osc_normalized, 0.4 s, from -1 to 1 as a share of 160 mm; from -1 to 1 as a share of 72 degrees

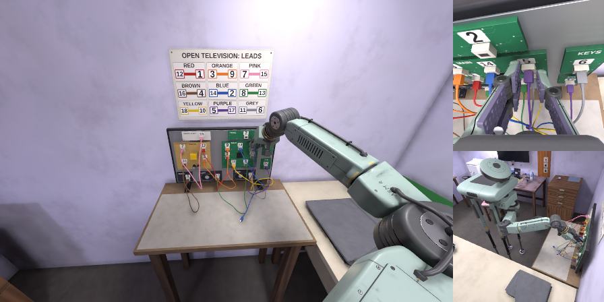R 877 -173 265, 70 16 -70, 2 -98 -20, 22. Base. Head -3 27. Camera 247 -5 565, 89 -5 -45, -5 -100 0

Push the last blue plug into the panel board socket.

[-0.050, 0.004, -0.002, 0.000, -0.006, -0.006, 0.24, 0.000, 0.000, 0.000, 0.000, 0.000]
